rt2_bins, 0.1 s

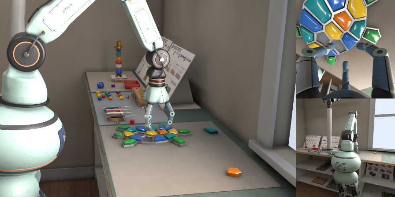R 431 32 871, -1 0 -100, 33 -95 0, 64, tips 0 -40 146, 35 20 146, -35 20 146. Base. Camera 101 -1374 1362, 20 94 -26, 98 -20 2

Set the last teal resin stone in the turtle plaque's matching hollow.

0 148 132 128 129 128 147 138 128 128 128 128 128 128 128 128 128 128 128 128
